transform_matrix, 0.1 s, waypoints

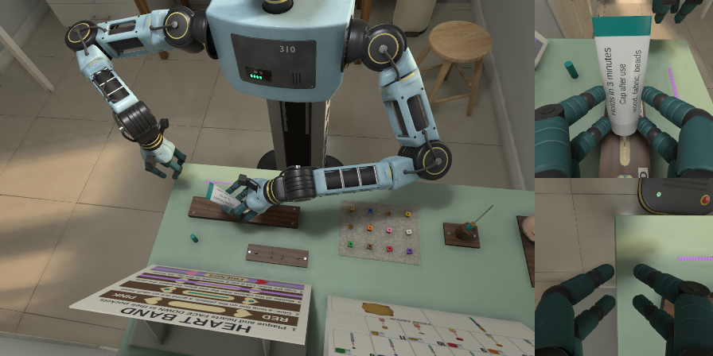R 326 -278 71, 0 0 -100, -12 99 0, 18, tips 19 -17 131, 19 17 131, -19 17 131, -19 -17 131. L 387 -67 69, 8 -81 -58, -99 -10 0, 31, tips 19 23 131, 19 -24 131, -19 -20 131, -19 21 131. Base. Camera 726 203 862, -46 -22 -86, -26 96 -10
right matrix: -0.993 -0.117 0.002 0.326 -0.117 0.993 -0.005 -0.278 -0.001 -0.005 -1.000 0.071; gripper: 0.018; thumb: 0.019 -0.017 0.131; index: 0.019 0.017 0.131; middle: -0.019 0.017 0.131; ring: -0.019 -0.017 0.131
left matrix: 0.057 -0.995 0.084 0.387 -0.573 -0.101 -0.814 -0.067 0.818 -0.002 -0.575 0.069; gripper: 0.031; thumb: 0.019 0.023 0.131; index: 0.019 -0.024 0.131; middle: -0.019 -0.020 0.131; ring: -0.019 0.021 0.131
base: 0.000 0.000 0.000

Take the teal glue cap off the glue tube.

right matrix: -0.992 -0.126 0.000 0.326 -0.126 0.992 -0.004 -0.277 0.001 -0.004 -1.000 0.071; thumb: 0.019 -0.018 0.131; index: 0.019 0.018 0.131; middle: -0.019 0.018 0.131; ring: -0.019 -0.018 0.131
left matrix: 0.067 -0.994 0.083 0.389 -0.570 -0.106 -0.815 -0.075 0.819 0.007 -0.574 0.069; gripper: 0.017; thumb: 0.019 0.014 0.128; index: 0.019 -0.007 0.126; middle: -0.019 -0.007 0.127; ring: -0.019 0.007 0.126
base: 0.001 0.000 -0.001
